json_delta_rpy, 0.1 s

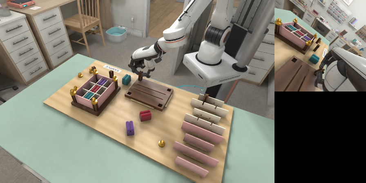R 588 83 62, 2 -5 -100, 64 -77 5, 3, tips 25 49 154, 26 83 156, 9 64 89, -14 61 80, -30 57 78. Camera 853 740 632, -25 -67 -70, -94 35 1

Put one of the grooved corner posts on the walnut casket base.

{"arm": {"position": {"x": 0.9, "y": -1.4, "z": 1.2}, "rotation": {"roll": 2.4, "pitch": 0.9, "yaw": 3.0}, "grip": 0.00}}
